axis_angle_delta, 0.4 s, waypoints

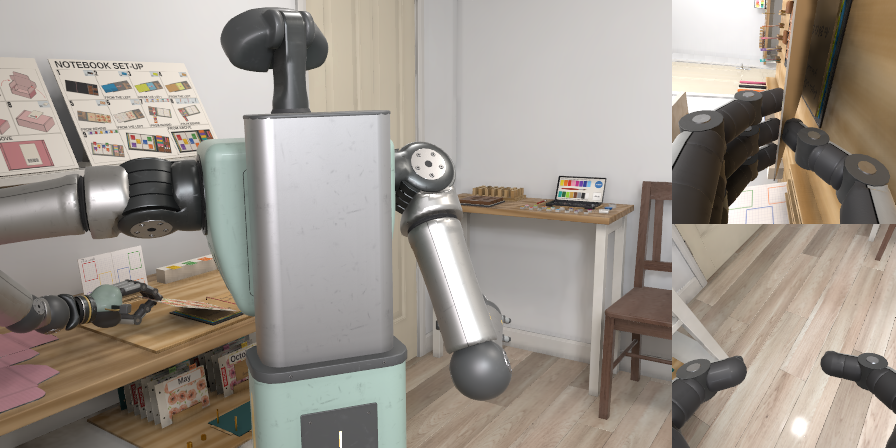R 386 -500 729, 78 -35 -53, -41 -91 0, 48, tips 0 -34 129, 23 103 129, 0 32 131, -23 100 131. L 466 251 873, 56 -82 -13, -11 9 -99, 0, tips 0 7 144, 23 -6 147, 0 -7 146, -23 -8 146. Base. Camera -1006 245 1300, 94 -28 -19, -29 -96 -3

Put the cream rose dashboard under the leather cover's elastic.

right position: 0.0 0.0 0.0; rotation: -0.19 -0.28 0.94 0.4; gripper: 4.9; thumb: 0.0 0.0 0.0; index: 0.0 0.0 0.0; middle: 0.0 0.1 -0.1; ring: 0.0 0.2 -0.2
left position: 1.0 -1.5 -1.6; rotation: 0.83 0.56 -0.04 11.3; gripper: 0.1; thumb: 0.0 -1.4 -0.7; index: 0.0 0.8 -0.4; middle: 0.0 0.7 -0.3; ring: 0.0 0.9 -0.4
base: 0.0 -0.1 0.0
